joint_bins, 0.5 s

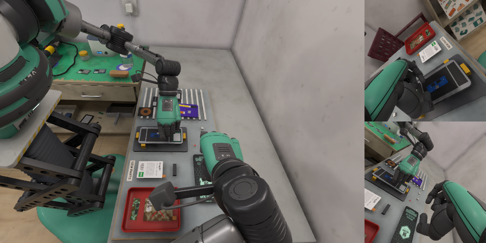R joints 60 40 -35 84 103 -85 -59, 534 -144 182, 0 25 -97, 1 97 25, 12, tips 17 28 106, 17 66 108, 6 44 74, -10 40 66, -22 39 59. L joints 52 40 -56 107 79 -68 -37, 431 33 54, 0 -2 -100, -3 100 -2, 11, tips 17 -28 106, 18 -65 108, 7 -44 74, -10 -41 66, -22 -39 59. Torso joints 218. Base. Camera 457 -335 538, 6 65 -75, 100 -2 6

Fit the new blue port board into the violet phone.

128 127 128 127 128 127 128 33 128 128 128 128 128 128 128 128 128 128 128 128 128 128 128 124 127 126 125 124 133 127 31 128 128 128 128 128 128 128 128 128 128 128 128 128 128 128 128 128 128 128
